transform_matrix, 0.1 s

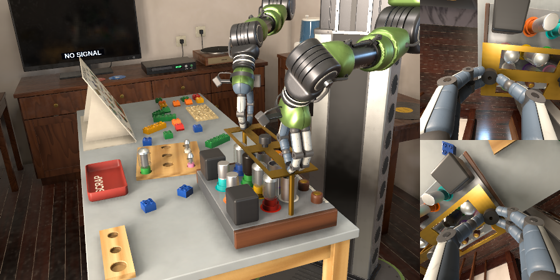R 308 -152 179, 0 0 -100, -92 -40 0, 18, tips 0 -18 145, 12 18 146, -12 16 146. L 474 80 180, 0 0 -100, -59 -81 0, 17, tips 0 19 144, 12 -17 146, -12 -15 145. Base. Camera 1205 448 570, -72 -58 -38, -61 79 -6
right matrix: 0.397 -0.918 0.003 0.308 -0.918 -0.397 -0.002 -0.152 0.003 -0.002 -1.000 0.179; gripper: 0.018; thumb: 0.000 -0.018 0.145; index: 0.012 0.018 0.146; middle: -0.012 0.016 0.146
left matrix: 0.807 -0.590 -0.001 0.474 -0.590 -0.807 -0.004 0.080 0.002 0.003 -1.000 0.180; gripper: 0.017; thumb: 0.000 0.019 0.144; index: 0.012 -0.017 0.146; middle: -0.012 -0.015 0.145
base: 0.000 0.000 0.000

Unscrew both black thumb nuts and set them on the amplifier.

right matrix: 0.425 -0.905 0.004 0.308 -0.905 -0.425 -0.002 -0.153 0.003 -0.003 -1.000 0.180; gripper: 0.003; thumb: 0.000 -0.008 0.141; index: 0.012 0.009 0.143; middle: -0.012 0.005 0.143
left matrix: 0.824 -0.566 -0.001 0.474 -0.566 -0.824 -0.004 0.080 0.001 0.004 -1.000 0.180; gripper: 0.002; thumb: 0.000 0.007 0.140; index: 0.012 -0.004 0.142; middle: -0.012 -0.004 0.141
